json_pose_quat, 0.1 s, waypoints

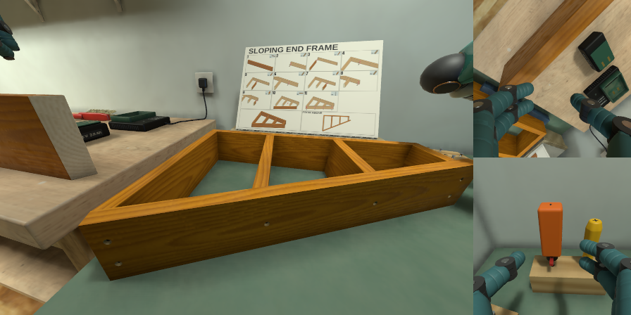R 514 -647 191, -19 -95 -26, -98 19 3, 65, tips 0 -42 146, 12 41 147, -12 41 147. L 481 353 290, 35 1 -94, 81 49 31, 44, tips 0 31 145, 12 -30 147, -12 -30 147. Base. Head 0 25. Camera 198 0 234, 91 0 -42, 0 -100 0
{"right": {"position": [0.514, -0.647, 0.191], "rotation": [0.476, 0.515, -0.605, 0.378], "gripper": 0.065, "thumb": [0.000, -0.042, 0.146], "index": [0.012, 0.041, 0.147], "middle": [-0.012, 0.041, 0.147]}, "left": {"position": [0.481, 0.353, 0.290], "rotation": [0.150, 0.496, 0.850, 0.093], "gripper": 0.044, "thumb": [0.000, 0.031, 0.145], "index": [0.012, -0.030, 0.147], "middle": [-0.012, -0.030, 0.147]}, "base": [0.000, 0.000, 0.000], "head": [0.000, 0.434]}

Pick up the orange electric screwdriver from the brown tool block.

{"right": {"position": [0.518, -0.676, 0.179], "rotation": [0.486, 0.481, -0.618, 0.387], "gripper": 0.066, "thumb": [0.000, -0.043, 0.146]}, "left": {"rotation": [0.151, 0.498, 0.850, 0.088], "gripper": 0.043, "index": [0.012, -0.030, 0.146]}, "head": [-0.001, 0.429]}
